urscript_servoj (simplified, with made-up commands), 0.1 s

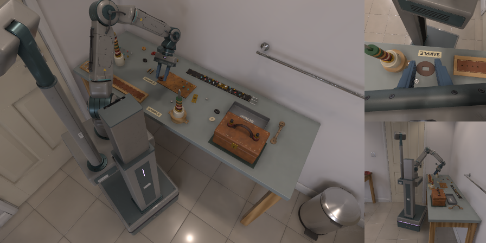R joints 39 37 -52 107 10 84 -34, 100 -348 208, -28 55 -79, 90 44 -1, 34. Torso joints 527. Base. Camera -650 170 1118, 42 -38 -82, -64 -77 3
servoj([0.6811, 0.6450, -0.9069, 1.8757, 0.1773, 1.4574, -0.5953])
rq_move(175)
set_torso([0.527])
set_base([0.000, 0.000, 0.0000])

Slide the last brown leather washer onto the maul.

servoj([0.7275, 0.5804, -0.9536, 1.8966, 0.0807, 1.4589, -0.6623])
rq_move(198)
